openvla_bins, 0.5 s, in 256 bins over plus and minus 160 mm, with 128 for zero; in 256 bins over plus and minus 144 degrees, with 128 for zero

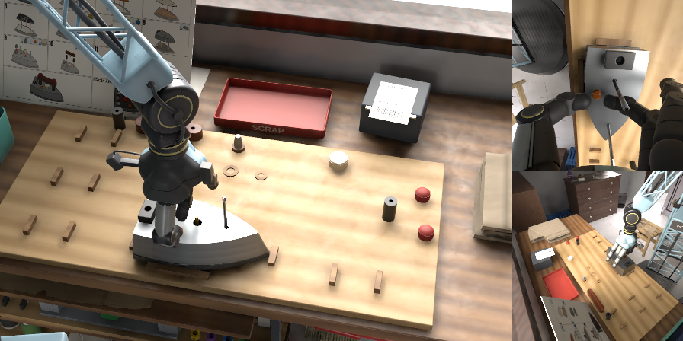R -130 92 1322, 1 72 70, 21 -68 70, 19, tips 0 -23 158, 30 108 170, 0 19 160, -30 109 169. Base. Camera 1088, -2 -71 -71

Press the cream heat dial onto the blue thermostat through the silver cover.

139 93 106 128 132 132 80 128 121 128 128 137 121 128 137 128 128 133 124 128 128 128
